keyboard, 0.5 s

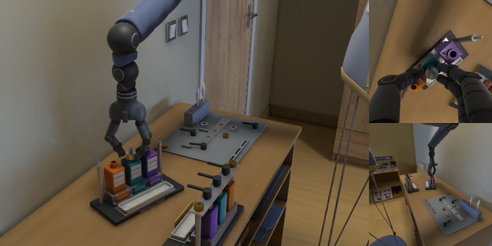R -167 679 1213, 0 100 0, 100 0 -4, 29, tips 0 -26 176, 15 25 178, -15 25 178. Base. Camera 841, 0 43 90, 100 -1 0

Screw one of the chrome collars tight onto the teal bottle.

> s3 q55
